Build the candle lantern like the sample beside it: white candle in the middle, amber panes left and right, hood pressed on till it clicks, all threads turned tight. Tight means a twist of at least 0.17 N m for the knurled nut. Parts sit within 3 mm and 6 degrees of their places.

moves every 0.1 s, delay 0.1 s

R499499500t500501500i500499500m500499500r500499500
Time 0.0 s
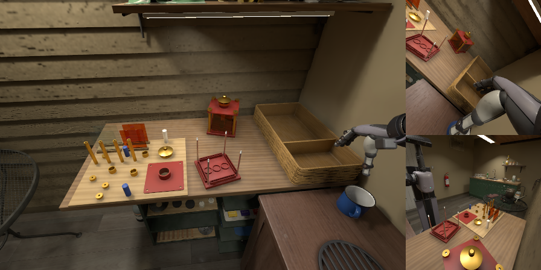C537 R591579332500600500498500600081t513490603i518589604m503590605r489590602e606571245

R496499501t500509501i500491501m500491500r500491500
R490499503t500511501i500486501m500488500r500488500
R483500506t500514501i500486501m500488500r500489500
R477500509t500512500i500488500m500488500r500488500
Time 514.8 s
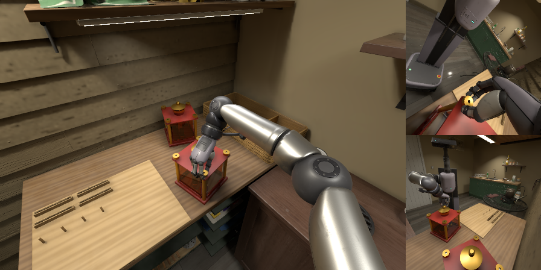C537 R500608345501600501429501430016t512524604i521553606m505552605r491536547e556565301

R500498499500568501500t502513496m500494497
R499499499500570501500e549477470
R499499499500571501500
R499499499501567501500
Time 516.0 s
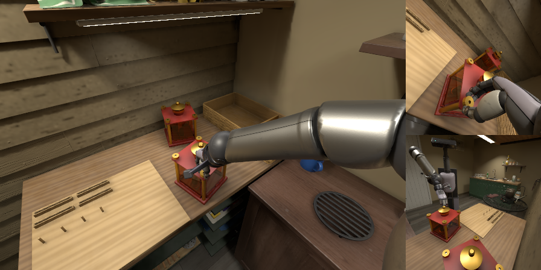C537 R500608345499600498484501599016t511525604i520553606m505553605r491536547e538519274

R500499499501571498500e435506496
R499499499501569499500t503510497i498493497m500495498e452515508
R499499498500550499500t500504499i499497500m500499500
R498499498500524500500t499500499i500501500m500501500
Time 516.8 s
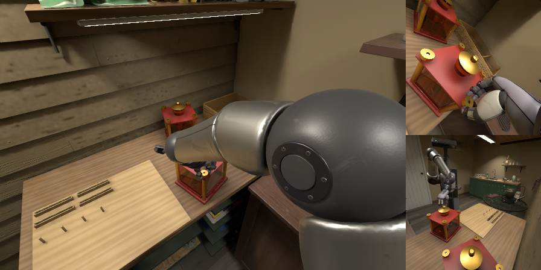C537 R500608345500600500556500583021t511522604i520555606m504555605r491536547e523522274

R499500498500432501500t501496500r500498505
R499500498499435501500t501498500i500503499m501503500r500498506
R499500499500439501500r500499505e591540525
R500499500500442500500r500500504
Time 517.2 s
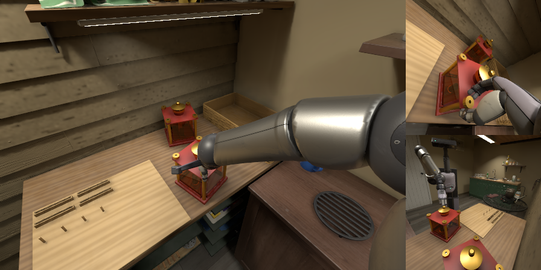C537 R499608345500600498473502596031t512517604i520561605m505561605r491534552e553525278

R501499501501444500500
R502499501501444500500
R502499500501442501500
R501499500500439501500
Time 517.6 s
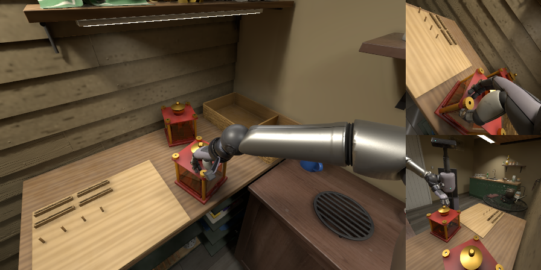C537 R499608345501600499420501560032t512517604i520561605m505561605r491534555e573547287

R500499500500434501500e493550527
R499499500500431501500
R498499499500429501500
R498499498500428501500
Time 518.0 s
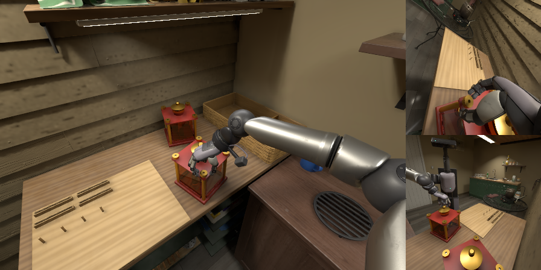C537 R500608345501600499400501500032t512517604i520561605m505561605r491534555e571559293

R498499498500428501500t500501500m500499500e436517526
R499499498500443501500t500505500i500496500m500495500
R499499499500466500500
Rt500505500i500496500m500495500
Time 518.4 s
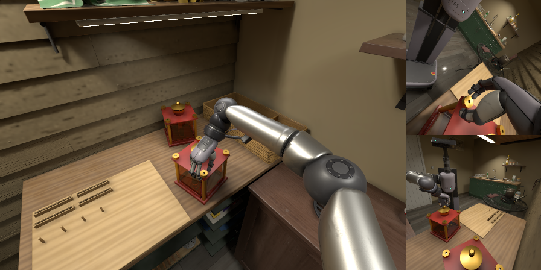C537 R500608345500600500431500428029t512518604i520561605m505560605r491534555e553565302

R500499498500498499500t500504500i500496500m500495500
R501499499500515499500t500504500i500496500m500495500
R500499499501537499500t500499500i500496500m500499500
R500499499501557499500i500496500e557491481
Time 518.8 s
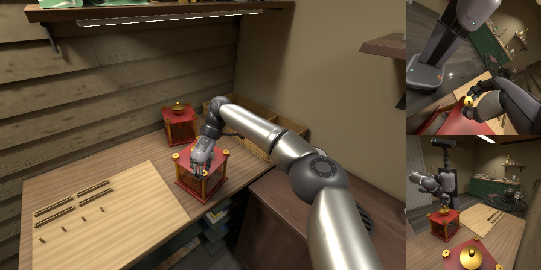C537 R500608345501600500433500426019t512523605i520555605m506554606r491534555e554565302

R500499499501567500500t501504499i499499500m500497499
R500499499500571501500t501509498i499497499m500494498r500500499
R499499499501571501500t501514497i499495498m499492497r500500497
R499499499501569501500i499494498m499491497
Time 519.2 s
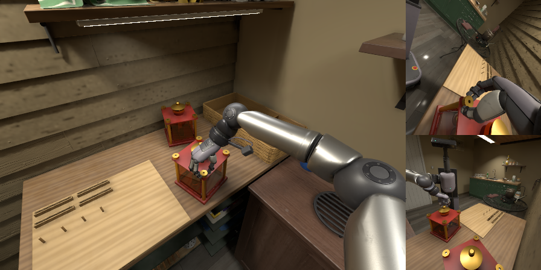C537 R500608345502600500400502491018t512524604i520554605m506554606r491534555e571559293

R498499499501565501500
R498499499501561502500r500500498
R498499499500558501500r500500498
R498499499500557501500i499496499r500500498e438427472
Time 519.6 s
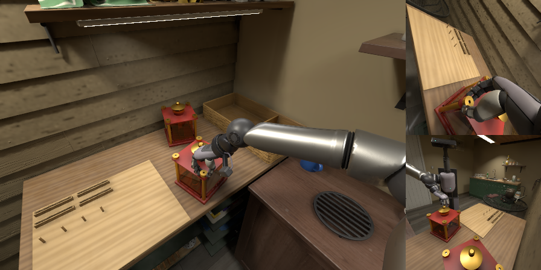C537 R499608345502600500416502555016t512524604i520553605m505553606r491534552e572545286

R499499499500559500500t501510497i500497499m500493497r500501498
R500499499501562500500t502512497m500492497r500501498
R500499500501565500500i500496499r500501498e403466471
R500499500501568500500i499496499m500491496r500501498
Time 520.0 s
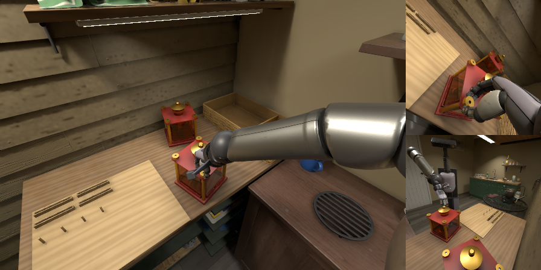C537 R499608345500600499468502595016t511525604i520553605m505554606r491535549e548522277

R500499500501570500500t502511497e432503492
R500499499501571499500t502509497i499497499m499492497e450514506
R499500498501558499500t501508497m499493497e471517515
R499500498500536499500t501510497
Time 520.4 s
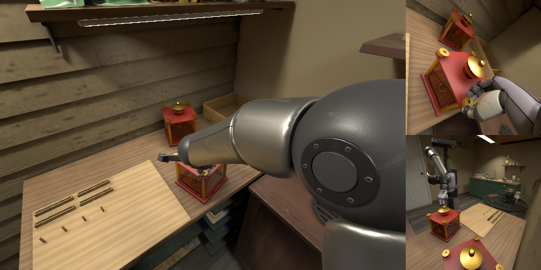C537 R500608346500600500554501584017t512524604i520553605m505554606r491536547e521522274

R500499498500516500500t501511497i499496499m500492497
Rt501508498i500498499m500494497
hold
Rt500509498i499497499m499493497
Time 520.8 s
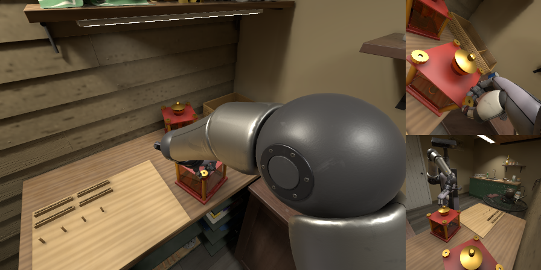C537 R500608345500600500572501570017t513524604i520553605m506554606r491536547e520524276

Rt500507498i499497499m499494498
Rt500502500i500499500m500498500
R500499499500495500500t500499500i500501500m501501500
R500499499500476500500t500498500i500502500m501502500
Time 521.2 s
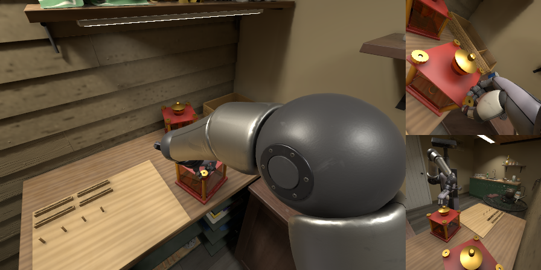C537 R500608345500600500571501570018t513524604i520554605m505554606r491536547e520524276

R500499500500455500500t500497500i500503500m500503500e532488493
R500499499500438500500t500496500i500504500m500504500
R500499499500432501500t500495500i500505500m500505499r500499504
R499500498500432501500t500497500e571505509
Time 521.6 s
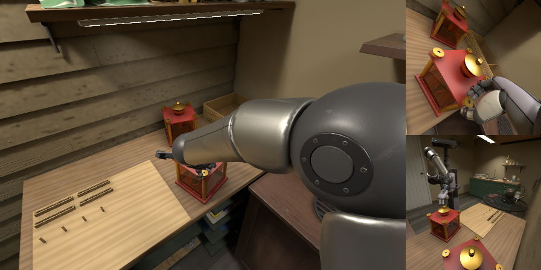C537 R500608346500600499538501593024t513521604i520557605m506558606r491536547e528521275

R498500498500435501500r500499505
R498500499500439500500r500499504e591543526
R500499500500443500500r500499504
R502499501501445500500
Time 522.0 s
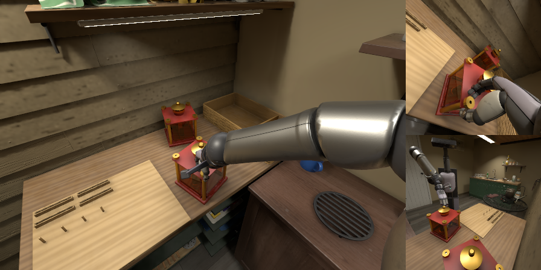C537 R499609345500600499455501589031t512518604i520561605m506561605r491534553e561531281

R503499501501444501500
R501499500501442501500
R501499500500438501500m499500500
R500499500500434500500e491549527
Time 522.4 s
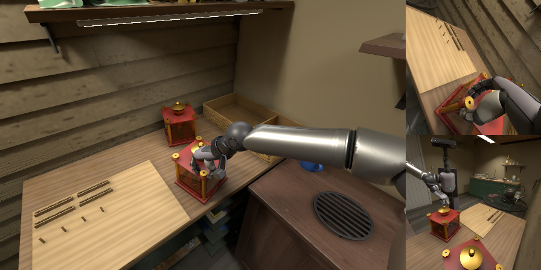C537 R499608345501600499410501545031t512518604i520561605m506561605r491534555e574552289

R499499500500430501500
R498499499500429501500
R498499498500428501500
R499499498500429501500t500501500i500499500m500499500
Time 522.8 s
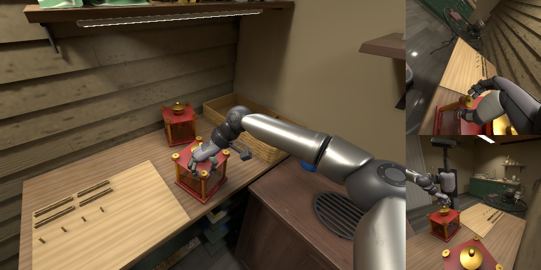C537 R500608345501600500405501467031t512518604i520561605m505561605r491534555e563563299

R499499498500445501500t500505500i500496500m500496500
hold
Rt500504500i500496500m500496500
R501499499500499499500t500504500i500496500m500496500
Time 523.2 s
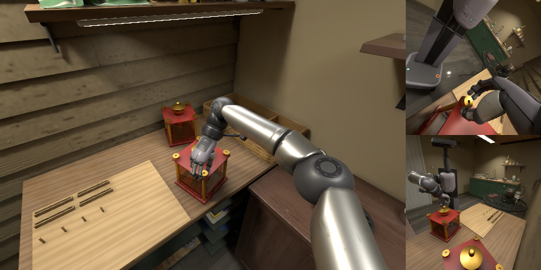C537 R500608345499600500439500421024t513521604i520557605m505558605r491534555e550565303

R500499499500517499500t500499500i500496500m500496500e517502497
R499499499500539499500i500496500m500496500
R499499499501558499500i500498500m500496500
R500498499501567500500t500501500i500501500m501500500
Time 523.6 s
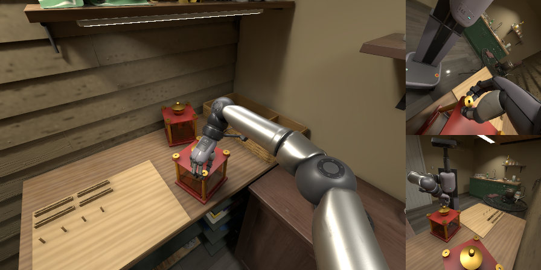C537 R500609345501600500422501438020t512521604i520554605m505554605r491534555e560565300

R500499499501570500500t501506499i499498499m500498499
R499499499501571501500t501511498i499495499m500496498r500500498e541471469
R499499499501569501500t501513496i499494498m500494497
R498499499501565502500t501511497r500500497
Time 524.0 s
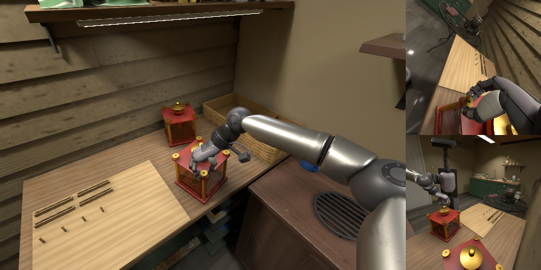C537 R500609345502600500400502503018t513523604i520554605m505554605r491534555e572558293

R498499499500560501500t501511497i499494498m500493497
R497499499500558501500m499493498r500500498
R498499499500557501500t502509498i499495499m499494498r500500498
R499499499500559501500t503511497r500500498
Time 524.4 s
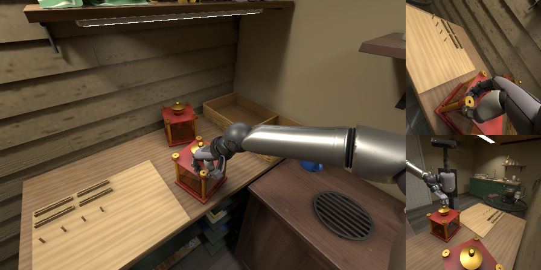C537 R499609345501600499427501569016t512524604i520552605m506554605r491534552e569540284

R500499499501562500500t503512497m500493498r500500498
R501499500501566499500r500501498
R501499500501569499500r500501498
R501499500501570499500
